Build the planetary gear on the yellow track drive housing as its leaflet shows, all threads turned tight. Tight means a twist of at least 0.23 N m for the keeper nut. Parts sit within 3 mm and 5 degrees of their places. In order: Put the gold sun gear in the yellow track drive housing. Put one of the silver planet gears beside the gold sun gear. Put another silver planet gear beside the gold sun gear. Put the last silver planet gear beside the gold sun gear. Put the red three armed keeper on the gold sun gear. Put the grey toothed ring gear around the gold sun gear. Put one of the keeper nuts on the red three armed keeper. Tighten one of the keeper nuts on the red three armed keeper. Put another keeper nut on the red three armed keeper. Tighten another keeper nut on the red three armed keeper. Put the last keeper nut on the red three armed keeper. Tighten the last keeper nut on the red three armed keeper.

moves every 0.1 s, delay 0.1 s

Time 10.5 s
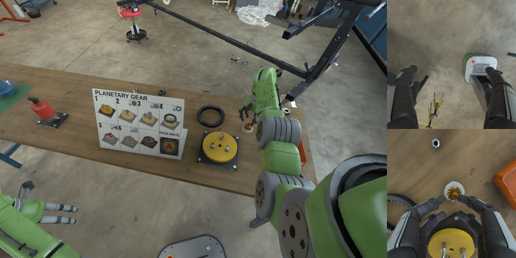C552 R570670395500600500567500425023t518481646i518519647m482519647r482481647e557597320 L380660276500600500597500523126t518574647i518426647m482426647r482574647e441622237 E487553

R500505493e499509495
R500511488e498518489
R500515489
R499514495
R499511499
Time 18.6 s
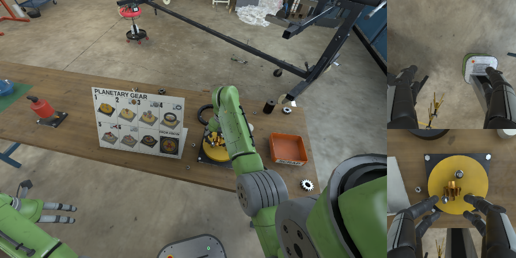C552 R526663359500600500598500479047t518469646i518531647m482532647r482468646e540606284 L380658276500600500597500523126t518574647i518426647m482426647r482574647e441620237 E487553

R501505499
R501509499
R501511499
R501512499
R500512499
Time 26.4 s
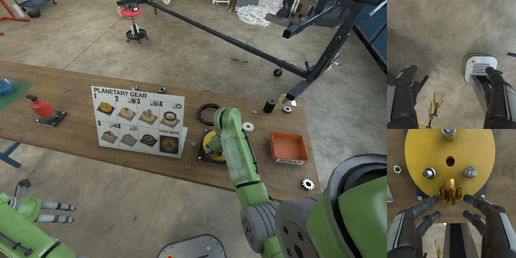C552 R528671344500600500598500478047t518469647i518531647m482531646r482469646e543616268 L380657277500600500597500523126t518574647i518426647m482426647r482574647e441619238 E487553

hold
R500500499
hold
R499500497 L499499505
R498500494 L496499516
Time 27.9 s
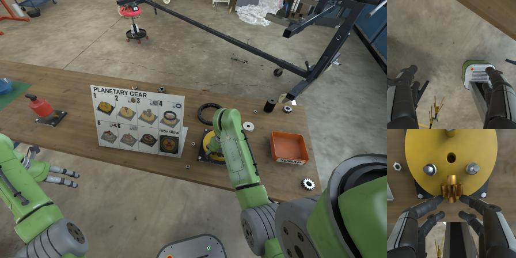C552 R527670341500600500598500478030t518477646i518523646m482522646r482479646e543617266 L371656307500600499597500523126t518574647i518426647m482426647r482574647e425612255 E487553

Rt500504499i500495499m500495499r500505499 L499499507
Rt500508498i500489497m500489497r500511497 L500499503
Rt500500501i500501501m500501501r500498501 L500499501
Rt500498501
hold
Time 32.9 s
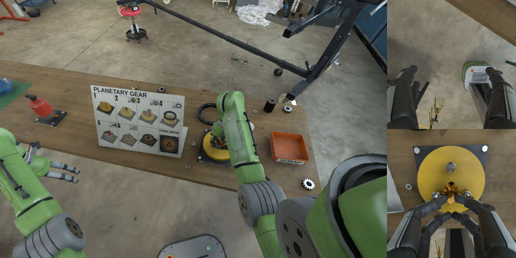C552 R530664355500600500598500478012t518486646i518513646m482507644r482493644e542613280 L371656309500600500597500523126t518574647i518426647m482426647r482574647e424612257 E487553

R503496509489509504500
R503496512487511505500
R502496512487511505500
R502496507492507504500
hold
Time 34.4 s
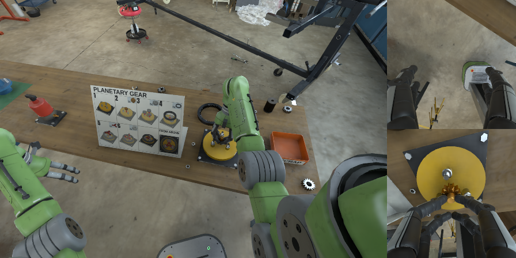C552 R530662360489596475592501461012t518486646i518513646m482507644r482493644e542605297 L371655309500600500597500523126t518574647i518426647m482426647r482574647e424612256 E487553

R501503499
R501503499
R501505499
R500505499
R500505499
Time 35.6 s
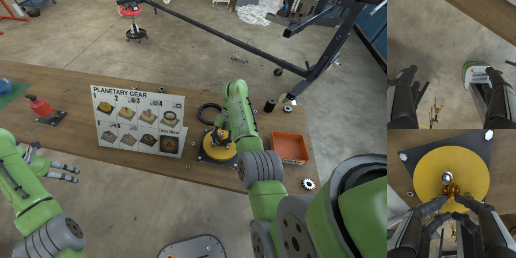C552 R530666360488596474592501461012t518486646i518514646m482507644r482493644e543607299 L371655309500600500597500523126t518574647i518426647m482426647r482574647e424612257 E487553

Rt500498500m500502500r500498500
Rt500498500i500502500m500503500r500497500
Rt500497500i500503500m500503500r500497500
Rt500498500i500504500m500503500r500497500
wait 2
R501498499i500503501
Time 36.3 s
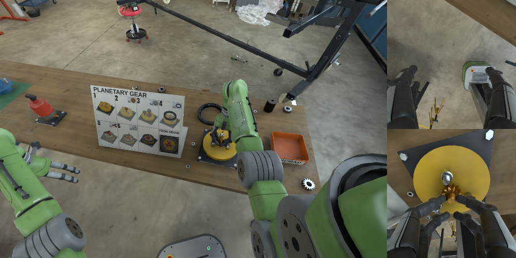C552 R530667360488596474592501461019t518482647i518517645m482511644r482489644e543607299 L371656309500600500597500523126t518574647i518426647m482426647r482574647e424612256 E487553

R501496499501500499500i500503501
R501490498506500497500i500501501m500503501r500497501
R500485497511500495500m500505502r500495502
R500485497512500495500i500499500m500506502r500494502
R500488497511500495500 L500499498
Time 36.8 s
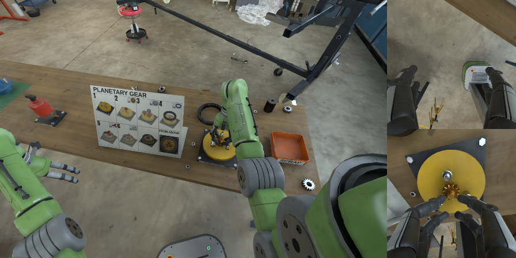C552 R530662359494599487592500461021t518482647i518519647m482515646r482485646e542608291 L371655309500600500597500523126t518574647i518426647m482426647r482574647e424612256 E487553

R500490498511500495500m500503501r500497501
R499491499510500495500
R500494499506500497500
hold
hold
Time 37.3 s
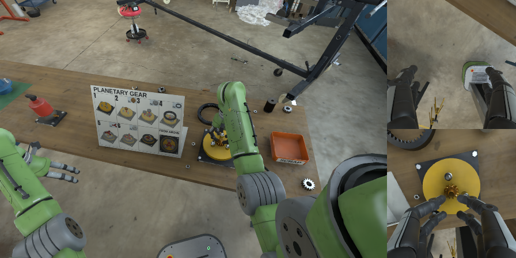C552 R530658360500600500592500461021t518482647i518519646m482518646r482482646e541611285 L371656309500600500597500523126t518574647i518426647m482426647r482574647e424612257 E487553

hold
hold
R512500496500504500500t500497500i500503500m500503500r500497500
R525500492500509500500t500491500i500508500m500509500r500491500
R538501488500514500500t500486500i500514500m500514500r500486500
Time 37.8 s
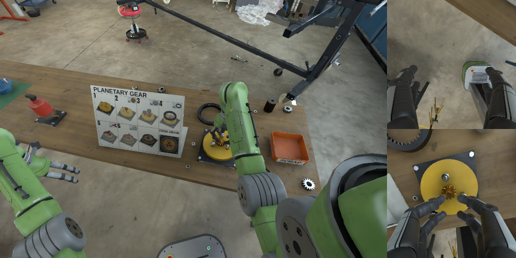C552 R535658358500600500590500456026t518479647i518521646m482520647r482479647e543611283 L371656309500600500597500523126t518574647i518426647m482426647r482574647e424612256 E487553

R545500486500517500500t500487500i500513500m500513500r500487500
R549500485500519500500t500492500
R551500485500519500500t500497500
R551500485500519499500
R550500485499519499500
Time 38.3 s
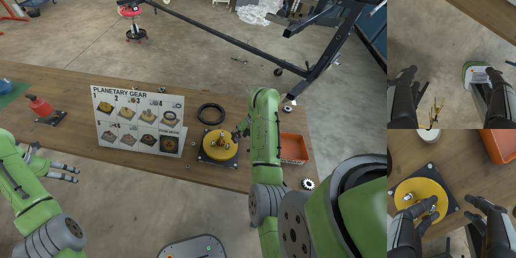C552 R560658351500600501570501429051t518466647i518534646m482533647r482467647e548612276 L371655309500600500597500523126t518574647i518426647m482426647r482574647e424612257 E487553

R550500485499519499500
R550500484500519500500
R550500482500519499500
R548500480500519499500
R546500477500520499500
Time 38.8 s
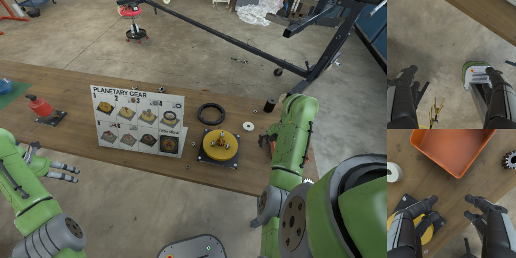C552 R586659343500600501541501409052t518466647i518534646m482533647r482467647e554613274 L371655309500600500597500523126t518574647i518426647m482426647r482574647e424612257 E487553

R544500473500520499500
R543500470499519499500
R542500468499519500500
R541500467500519500500
R540502467500519499500
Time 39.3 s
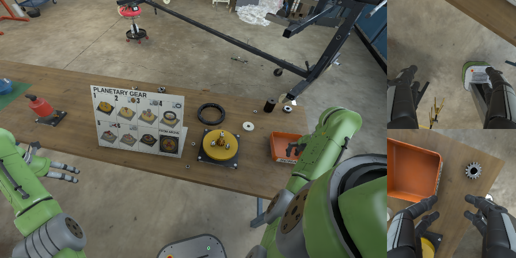C552 R608659328499600501507501400052t518466647i518534646m482533647r482467647e559614271 L371655309500600500597500523126t518574647i518426647m482426647r482574647e424612257 E487553

R538509470499518499500
R534517474499515499500
R523525482499510499500
R511528491500505499500
R503522497
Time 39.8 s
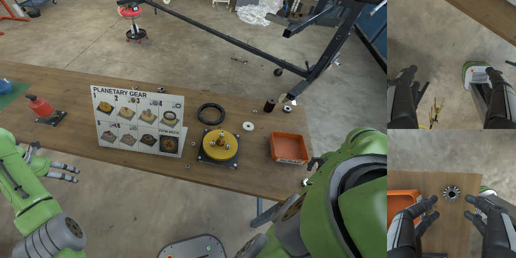C552 R622667317500600500484500401052t518466647i518534646m482533647r482467647e563617270 L370655309500600500597500523126t518574647i518426647m482426647r482574647e424612257 E487553

R500514498
R500507499
R500504499500500500500
hold
hold
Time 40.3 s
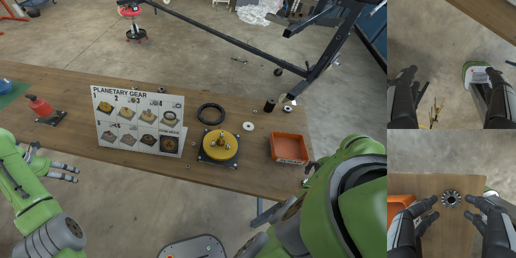C552 R623673317500600500484500401052t518466647i518534646m482533647r482467647e563621270 L370655309500600500597500523126t518574647i518426647m482426647r482574647e424612257 E487553

hold
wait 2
R499508499
R500516499
R500520499
R500517500
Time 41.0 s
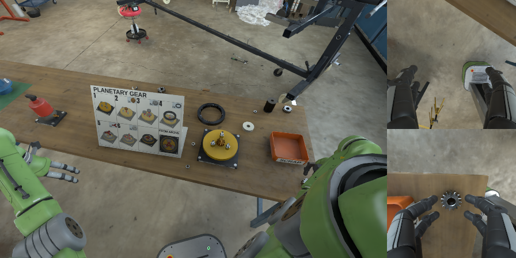C552 R623677317500600500484500401052t518466647i518534646m482533647r482467647e563623269 L371655309500600500597500523126t518574647i518426647m482426647r482574647e424612257 E487553

R500512499
R500507499
R500504499
R500502499
hold
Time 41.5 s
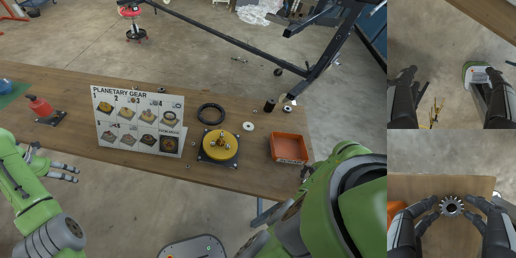C552 R623683317500600500484500401052t518466647i518534646m482533647r482467647e563625269 L370655309500600500597500523126t518574647i518426647m482426647r482574647e424612257 E487553

R500500499
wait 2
Rt500506500i500495500m500494500r500506500
Rt500511500i500489500m500489500r500511500
Rt500512500i500488500m500488500r500512500
Rt500512500i500488500m500488500r500512500
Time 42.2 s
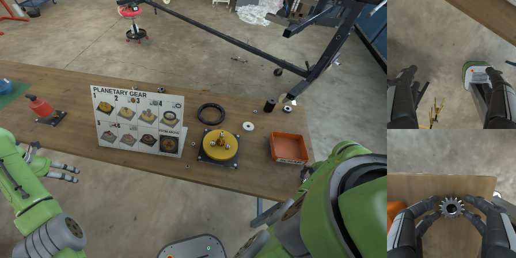C552 R623683317500600500484500401038t518474647i518528647m482527647r482473647e563625269 L370655309500600500597500523126t518574647i518426647m482426647r482574647e424612257 E487553

Rt500501500i500498500m500498500r500501500
Rt500511496i500485495m500484495r500515495
Rt500521491i500470487m500470487r500528487
Rt500529486i500461480m500462480r500537480
R500495499m500466483r500533484
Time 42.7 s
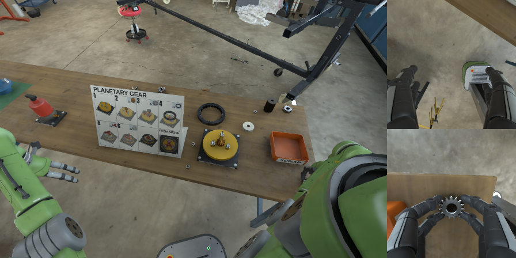C552 R623683317500600500484500401031t519477647i518524646m482521646r482480645e563625269 L370655309500600500597500523126t518574647i518426647m482426647r482574647e424612257 E487553

R500486499t499521491i500470487m500475489r500524490
R500474499t498518493i500473489m500477491r500521492
R500464499t498519492i500471487m500475489r500523490
R498459501t498522491i500467485m500472487r500527488
R495459503500501500500t499525489i500464483m500468485r500530486
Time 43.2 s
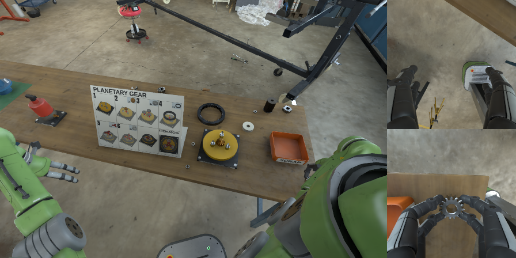C552 R623672317501600500484500401030t520478646i518524646m482521646r482480645e563619269 L370655309500600500597500523126t518574647i518426647m482426647r482574647e424612257 E487553

R491466506500502500500t499526488i500463481m500467483r500532484
R488476508500503501500
R489486508
R492493506499502501500
R495496503
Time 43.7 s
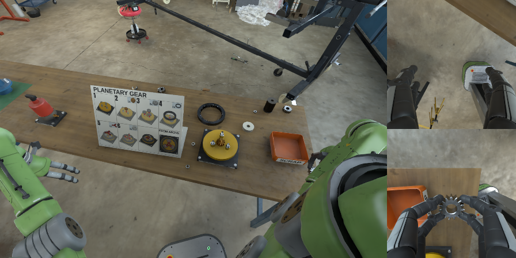C552 R618659320500600500480500402029t520478646i518523646m482520645r482480645e562615271 L371655309500600500597500523126t518574647i518426647m482426647r482574647e424612257 E487553

R497497501500501500500
hold
hold
hold
R491499506500502500500
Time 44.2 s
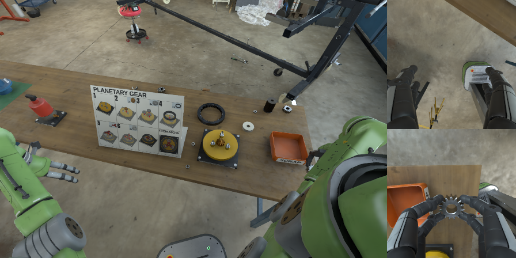C552 R617658321500600500479500402029t520478646i518523646m482520645r482480645e562614271 L370655309500600500597500523126t518574647i518426647m482426647r482574647e424612257 E487553

R480499514500504500500
R470499522500507500500t498526488i501463481m501467484r501532485
R465498526501509500500
R461499529501510500500i501463481m501467484r501532485
R459499530500510501500i501463481m501467484r501531485
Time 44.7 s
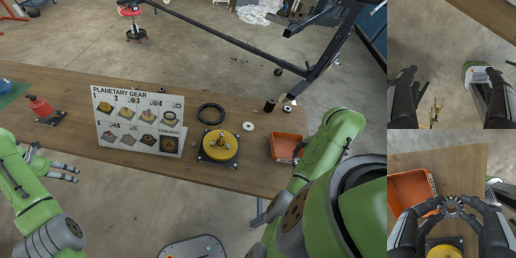C552 R602658333501600500467500406029t520478646i518523646m482520646r482480645e558617273 L371655309500600500597500523126t518574647i518426647m482426647r482574647e424612257 E487553

R457499528500510501500i501463481m501467483r501531485
R456499525501510501500i501463481m501467483r501531485
R455499522501510500500i501463481m501467483r501531485e489501506
R453498518500510500500i501463481m501467484r501531485e489497504
R450499515500510501500i501463481m502467484r502531485e488498503
